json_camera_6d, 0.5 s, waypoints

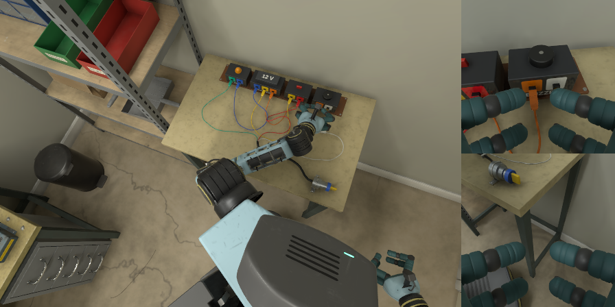R 450 300 799, -11 -58 81, 97 -25 -5, 18, tips 19 -17 109, 19 17 109, -19 17 109, -19 -17 109. L 320 -157 976, 49 -56 67, 86 45 -25, 18, tips 19 17 109, 19 -17 109, -19 -17 109, -19 17 109. Base. Camera 983, -13 -30 -94
{"right": {"position": [0.450, 0.300, 0.799], "rotation": [-0.228, -0.775, -0.590, 0.968, -0.245, -0.051], "gripper": 0.018, "thumb": [0.019, -0.017, 0.109], "index": [0.019, 0.017, 0.109], "middle": [-0.019, 0.017, 0.109], "ring": [-0.019, -0.017, 0.109]}, "left": {"position": [0.320, -0.157, 0.976], "rotation": [0.163, -0.697, -0.698, 0.856, 0.452, -0.252], "gripper": 0.018, "thumb": [0.019, 0.017, 0.109], "index": [0.019, -0.017, 0.109], "middle": [-0.019, -0.017, 0.109], "ring": [-0.019, 0.017, 0.109]}, "base": [0.000, 0.000, 0.000]}

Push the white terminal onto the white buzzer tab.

{"right": {"position": [0.450, 0.300, 0.799], "rotation": [-0.228, -0.775, -0.589, 0.968, -0.246, -0.052], "gripper": 0.018, "thumb": [0.019, -0.017, 0.109], "index": [0.019, 0.017, 0.109], "middle": [-0.019, 0.017, 0.109], "ring": [-0.019, -0.017, 0.109]}, "left": {"position": [0.304, -0.079, 0.952], "rotation": [0.434, -0.493, -0.754, 0.396, 0.856, -0.332], "gripper": 0.018, "thumb": [0.019, 0.017, 0.109], "index": [0.019, -0.017, 0.109], "middle": [-0.019, -0.016, 0.109], "ring": [-0.019, 0.017, 0.109]}, "base": [0.000, 0.000, 0.000]}
